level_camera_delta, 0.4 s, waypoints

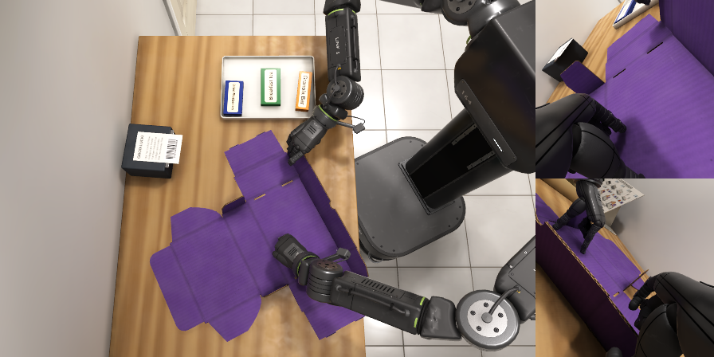R 79 1009 330, -24 94 -24, -68 -34 -65, 30, tips 13 10 91, 13 68 91, 5 37 62, -8 34 56, -18 33 50. L 55 1042 101, -1 100 1, 69 1 -73, 45, tips 12 1 106, 12 -75 107, 5 -38 53, -8 -36 47, -18 -35 43. Base. Camera 1056, 0 96 26, 100 0 0

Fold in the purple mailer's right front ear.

R457490474508469494499t499500499i500501500m500500500r500500500l501499499 L501508500500500499485t501490502i501505501m500500500r500500500l500500500 B500500500
